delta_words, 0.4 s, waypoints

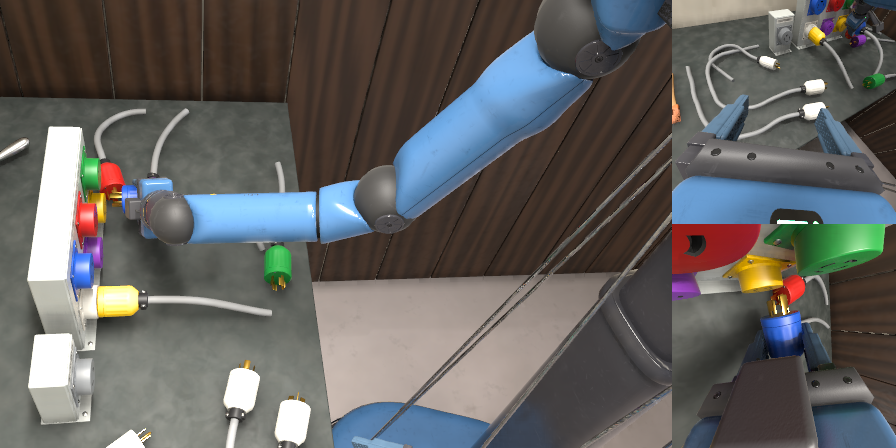R -186 1015 801, -36 66 66, -11 -74 67, 49. L 159 918 296, -78 50 37, 46 7 88, 94. Base. Camera 1909, 12 78 61, 99 -16 0

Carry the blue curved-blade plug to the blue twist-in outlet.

R right 11 up 72 near 41 tipaway 1 ccw 2 tipright 2 close 10 L left 2 down 1 tipaway 0 B501500500
